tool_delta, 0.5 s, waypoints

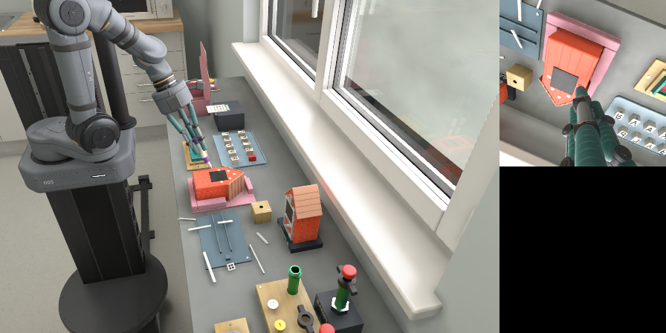R -145 585 907, 40 90 -15, -88 43 22, 16. Camera 1557, 1 58 81, 100 -1 0

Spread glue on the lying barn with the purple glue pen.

R520508507499500500493
